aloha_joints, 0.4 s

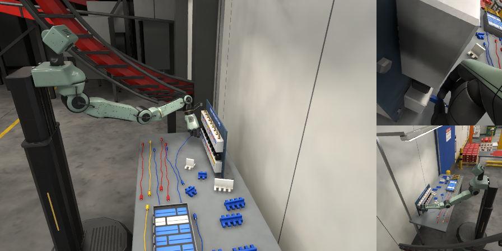R joints -25 59 42 -30 -103 119, 790 207 59, 26 15 -95, -9 -98 -18, 0, tips 21 43 129, 24 68 132, 8 54 76, -14 52 67. Torso joints 590. Base. Camera 387 -1327 885, 19 88 -43, 98 -21 1
[-0.428, 1.026, 0.734, -0.522, -1.794, 2.085, 0.00, 0.021, 0.043, 0.129, 0.024, 0.068, 0.132, 0.008, 0.054, 0.076, -0.014, 0.052, 0.067, 0.590, 0.000, 0.000, 0.000]

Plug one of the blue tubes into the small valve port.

[-0.424, 1.071, 0.638, -0.516, -1.741, 2.105, 0.00, 0.027, 0.067, 0.114, 0.030, 0.043, 0.113, 0.008, 0.054, 0.077, -0.014, 0.052, 0.068, 0.590, 0.000, 0.000, 0.000]
